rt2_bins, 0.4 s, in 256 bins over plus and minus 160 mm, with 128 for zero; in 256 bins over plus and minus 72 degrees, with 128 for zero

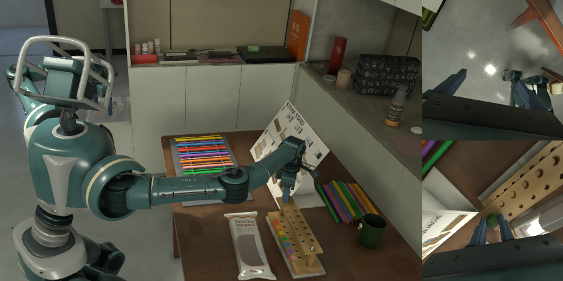R 605 -392 881, 2 0 -100, -85 -52 -1, 25. L 353 440 973, 0 0 -100, 0 -100 0, 110. Base. Camera -355 -1002 1766, 59 62 -52, 74 -67 4

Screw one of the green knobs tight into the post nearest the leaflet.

0 128 128 129 129 128 48 211 128 128 128 128 128 128 0 128 128 128
